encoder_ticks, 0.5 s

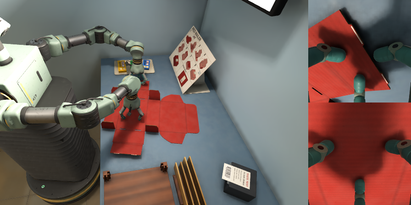R joints 93 1 -102 68 -111 95 69, 546 45 17, -1 1 -100, -85 52 1, 83, tips 0 -50 147, 43 25 146, -42 25 146. L joints 82 51 -85 83 -119 100 89, 549 331 9, 2 -14 -99, 2 99 -14, 44, tips 0 30 132, 26 -15 133, -26 -15 132. Torso joints 287. Base. Camera 651 -631 870, 1 67 -74, 100 4 5
3102,2064,882,2825,785,3125,2831,83,0,-50,147,43,25,146,-42,25,146,2979,2630,1079,2992,690,3181,3064,44,0,30,132,26,-15,133,-26,-15,132,287,0,0,2048

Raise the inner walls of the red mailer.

3082,2058,873,2808,780,3115,2826,86,0,-50,147,43,25,147,-45,26,147,2981,2603,1081,3004,682,3188,3100,40,0,29,132,21,-12,131,-22,-13,131,286,0,0,2048
